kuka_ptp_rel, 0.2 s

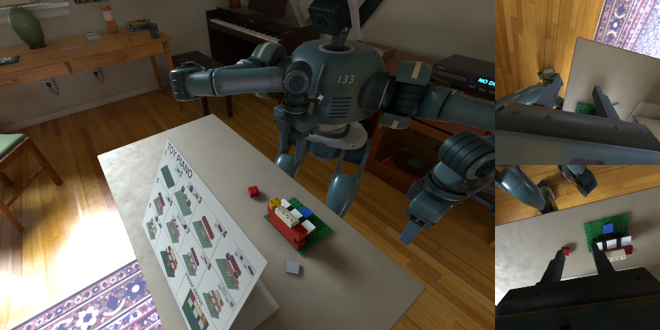R joints 99 18 -78 122 -75 98 -51, 286 -16 193, 1 0 -100, 40 92 1, 50. L joints 106 72 -96 118 99 -97 -67, 380 316 160, 0 0 -100, 91 -41 0, 60. Torso joints 247. Base. Camera 820 175 633, -63 -40 -66, -51 86 -4

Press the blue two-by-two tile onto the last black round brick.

R: PTP_REL {A1 -0.22, A2 -0.01, A3 0.30, A4 0.18, A5 -0.04, A6 0.27, A7 0.22}
L: PTP_REL {A1 -0.07, A2 0.07, A3 -0.05, A4 0.08, A5 -0.08, A6 0.10, A7 0.00}
